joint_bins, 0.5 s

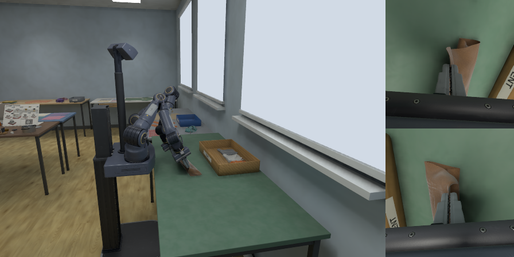R joints -60 77 -73 138 -59 -53 -19, 385 -166 62, 42 10 -90, -88 -21 -43, 2. L joints -17 55 30 134 -101 60 55, 326 32 68, 42 10 -90, 88 20 43, 2. Torso joints 596. Base. Camera 144 -1588 688, 19 95 -25, 98 -19 0

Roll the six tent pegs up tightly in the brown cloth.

127 128 128 129 130 128 128 0 126 128 128 128 130 129 128 5 127 128 128 128
